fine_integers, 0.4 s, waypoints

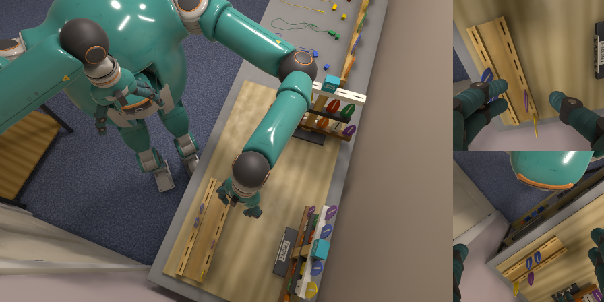R 263 -16 381, 0 0 -100, -19 98 0, 126, tips 0 -75 146, 12 74 147, -12 74 147. L 531 143 212, 5 -11 -99, 89 46 -1, 44, tips 0 31 145, 12 -30 147, -12 -30 147. Base. Camera 664 57 985, -34 15 -93, 41 91 -1
26294,-1566,38071,3017,-31260,15,12610,0,-7490,14558,1152,7364,14674,-1151,7364,14673,53066,14286,21222,15758,26002,-1043,4358,0,3079,14527,1151,-2983,14682,-1152,-2994,14656,0,0,0

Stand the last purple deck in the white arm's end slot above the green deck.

26293,-1554,38045,3018,-31251,-2,12610,0,-7487,14560,1152,7360,14675,-1151,7360,14675,57957,4510,14466,10979,27760,-991,4371,0,3089,14524,1151,-3058,14674,-1152,-3039,14651,-3,-2,0
